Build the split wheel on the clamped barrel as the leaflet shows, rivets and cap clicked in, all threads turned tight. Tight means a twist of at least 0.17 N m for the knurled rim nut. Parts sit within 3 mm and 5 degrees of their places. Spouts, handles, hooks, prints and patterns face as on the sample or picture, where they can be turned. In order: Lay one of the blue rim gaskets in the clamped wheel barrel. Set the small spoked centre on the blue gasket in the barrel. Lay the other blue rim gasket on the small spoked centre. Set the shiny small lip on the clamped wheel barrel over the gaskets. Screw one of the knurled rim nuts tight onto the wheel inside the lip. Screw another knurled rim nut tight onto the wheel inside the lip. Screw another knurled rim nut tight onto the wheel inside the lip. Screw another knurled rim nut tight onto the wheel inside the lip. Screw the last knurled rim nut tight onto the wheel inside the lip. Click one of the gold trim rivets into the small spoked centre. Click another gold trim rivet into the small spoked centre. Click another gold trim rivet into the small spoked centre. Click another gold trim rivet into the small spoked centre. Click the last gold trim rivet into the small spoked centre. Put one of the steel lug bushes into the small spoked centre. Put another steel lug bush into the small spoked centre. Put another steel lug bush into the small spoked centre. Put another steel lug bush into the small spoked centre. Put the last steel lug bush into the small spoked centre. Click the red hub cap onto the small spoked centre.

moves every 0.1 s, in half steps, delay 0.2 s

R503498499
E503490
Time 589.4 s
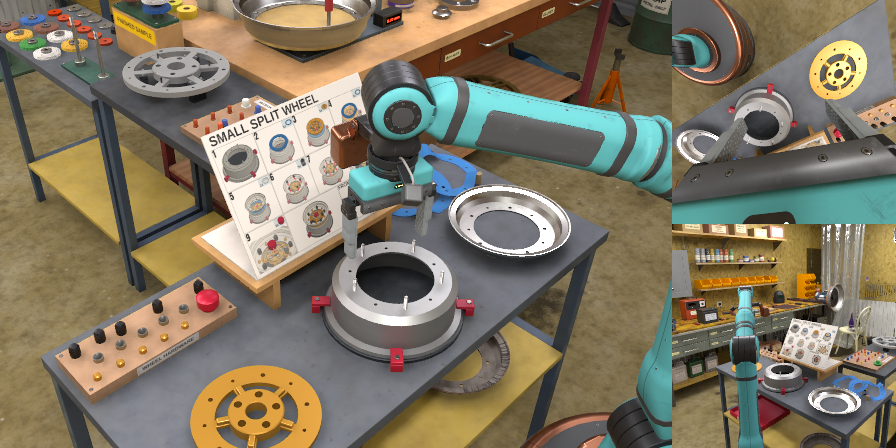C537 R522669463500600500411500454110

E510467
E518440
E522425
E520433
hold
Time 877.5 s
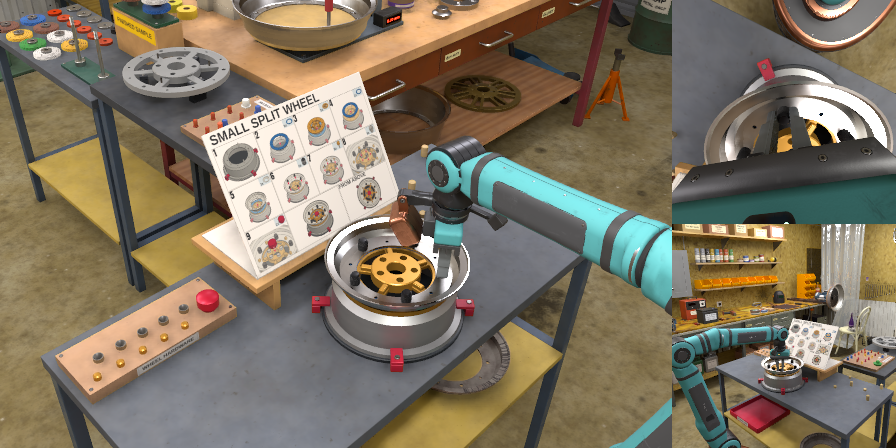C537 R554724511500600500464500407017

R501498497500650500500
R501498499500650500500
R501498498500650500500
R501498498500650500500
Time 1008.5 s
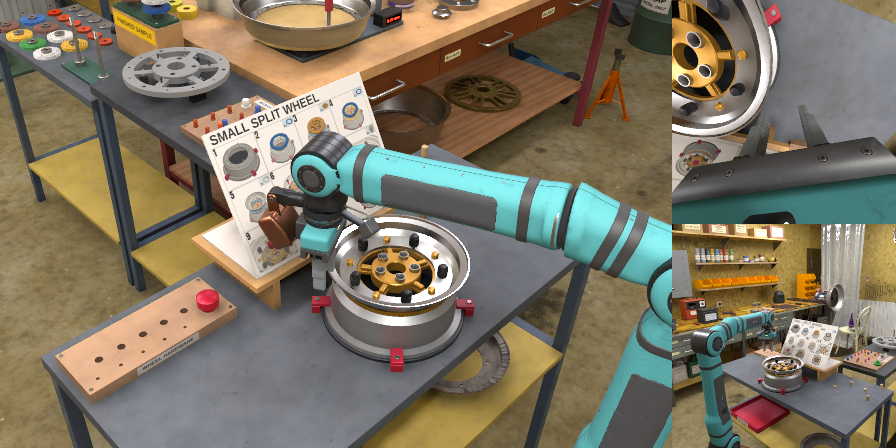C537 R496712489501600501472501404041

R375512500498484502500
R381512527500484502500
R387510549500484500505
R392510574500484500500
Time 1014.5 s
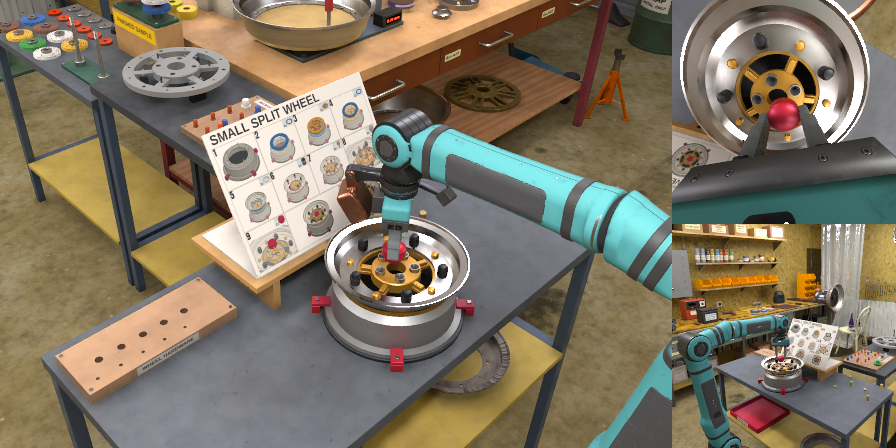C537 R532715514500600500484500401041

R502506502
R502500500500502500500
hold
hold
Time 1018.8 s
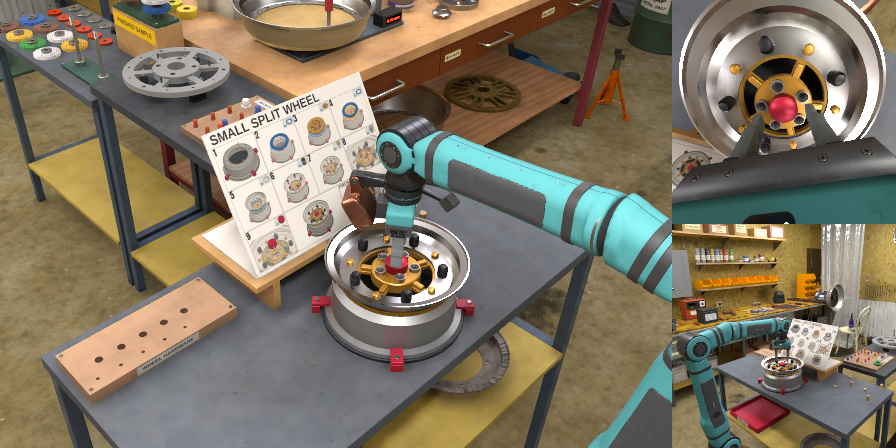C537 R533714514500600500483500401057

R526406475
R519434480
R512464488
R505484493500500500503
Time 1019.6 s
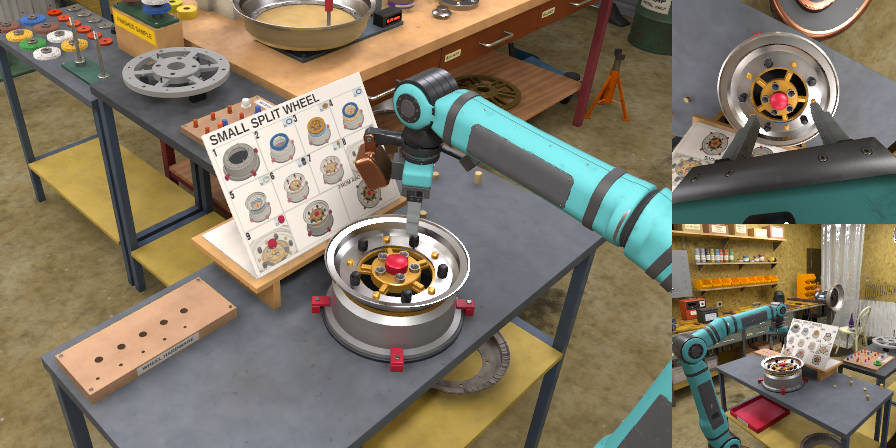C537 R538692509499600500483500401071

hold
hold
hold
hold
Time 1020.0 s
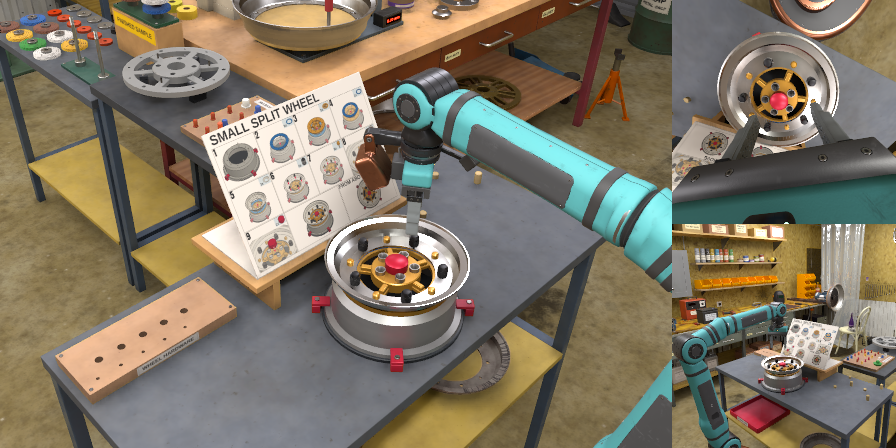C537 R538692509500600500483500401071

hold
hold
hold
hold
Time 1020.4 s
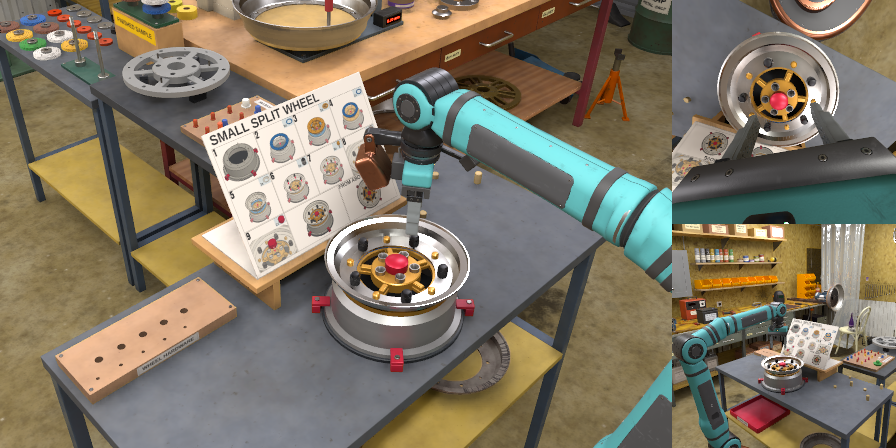C537 R538692509500600500483500401071

done
